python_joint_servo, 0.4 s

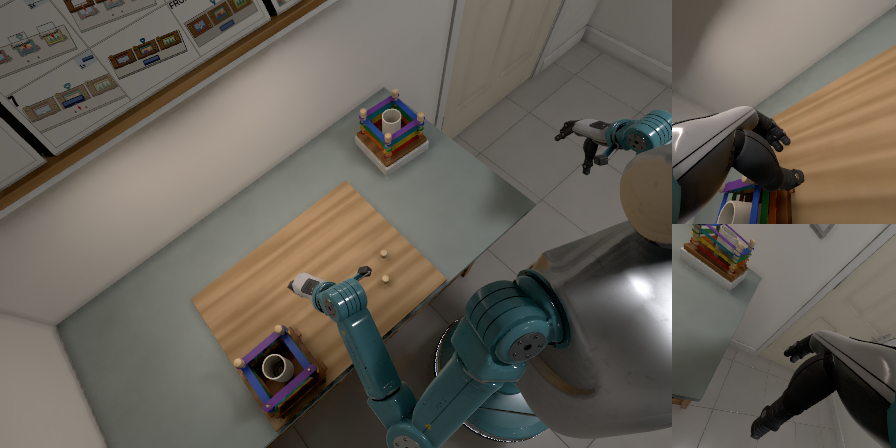R joints 13 17 -8 136 11 -104 18, 414 -228 169, 0 0 -100, 100 0 0, 96, tips 15 -12 123, 21 106 124, 4 106 125. L joints -25 31 42 132 25 -83 33, 296 525 147, 3 4 -100, -73 -68 -4, 42, tips 15 -18 125, 21 -75 126, 4 -75 126. Torso joints 340. Base. Camera -4 452 1070, 45 -4 -89, -31 -94 -12
right.servo_j([0.225, 0.293, -0.142, 2.376, 0.183, -1.807, 0.315])
right.gripper.move(0.096)
right.move_thumb(0.015, -0.012, 0.123)
right.move_index(0.021, 0.106, 0.124)
right.move_middle(0.004, 0.106, 0.125)
left.servo_j([-0.430, 0.541, 0.737, 2.300, 0.434, -1.453, 0.575])
left.gripper.move(0.042)
left.move_thumb(0.015, -0.018, 0.125)
left.move_index(0.021, -0.075, 0.126)
left.move_middle(0.004, -0.075, 0.126)
torso.move(0.340)
base.move(0.000, 0.000, 0.000)

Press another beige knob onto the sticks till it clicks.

left.servo_j([-0.414, 0.562, 0.496, 2.362, 0.430, -1.354, 0.504])
left.move_index(0.021, -0.076, 0.126)
